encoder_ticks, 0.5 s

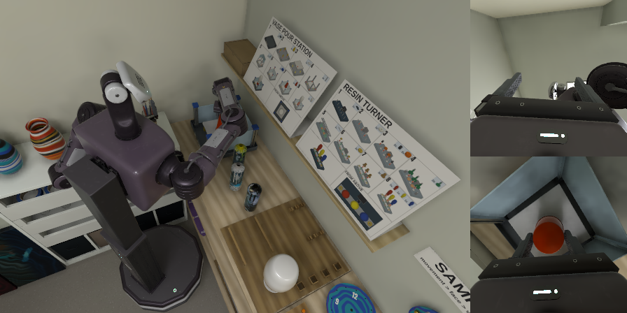R joints 95 -3 -108 49 -64 8 -62, 653 43 169, 26 14 -95, 46 -89 0, 64. L joints -43 13 -13 135 9 90 99, 230 186 428, 0 0 100, -95 32 0, 110. Torso joints 825. Base. Camera -255 -559 1174, 55 30 -78, 58 -81 9
3127,2018,822,2603,1325,2135,1342,64,1556,2197,1896,3589,2147,3068,3173,110,825,0,0,2048

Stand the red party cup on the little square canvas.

3122,2022,822,2604,1332,2133,1341,80,1556,2197,1896,3589,2147,3068,3172,110,825,0,0,2048
